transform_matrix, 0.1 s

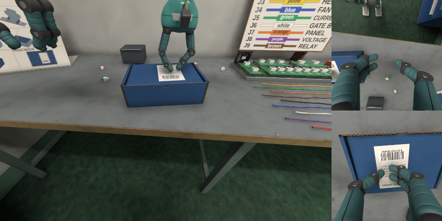R 541 -28 897, 2 5 -100, -10 99 5, 9, tips 0 -14 145, 12 12 147, -12 12 147. L 416 242 987, 0 1 -100, 0 100 1, 39, tips 0 29 146, 12 -27 147, -12 -28 147. Base. Head 0 42. Camera 191 0 1023, 74 0 -67, 0 -100 0
right matrix: -0.995 -0.096 0.022 0.541 -0.095 0.994 0.053 -0.028 -0.027 0.051 -0.998 0.897; gripper: 0.009; thumb: 0.000 -0.014 0.145; index: 0.012 0.012 0.147; middle: -0.012 0.012 0.147
left matrix: -1.000 0.001 -0.002 0.416 0.001 1.000 0.007 0.242 0.002 0.007 -1.000 0.987; gripper: 0.039; thumb: 0.000 0.029 0.146; index: 0.012 -0.027 0.147; middle: -0.012 -0.028 0.147
base: 0.000 0.000 0.000
head: 0.001 0.734

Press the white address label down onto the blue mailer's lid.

right matrix: -0.995 -0.097 0.024 0.542 -0.095 0.994 0.053 -0.028 -0.029 0.051 -0.998 0.887; thumb: 0.000 -0.014 0.146; middle: -0.012 0.013 0.147
left matrix: -1.000 0.001 -0.003 0.416 0.001 1.000 0.007 0.242 0.003 0.007 -1.000 0.987
head: 0.002 0.734
